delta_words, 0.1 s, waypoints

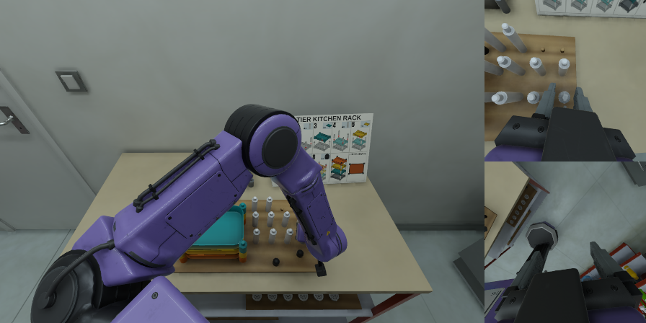R 556 259 -104, 0 100 0, 79 0 -61, 94. L 213 653 358, 9 81 58, 99 1 -16, 38. Base. Head 38 44. Camera 733, 0 69 72, 100 0 0

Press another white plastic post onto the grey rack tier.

R left 1 up 1 away 1 L right 1 down 27 tipaway 0 B501500501 E499500
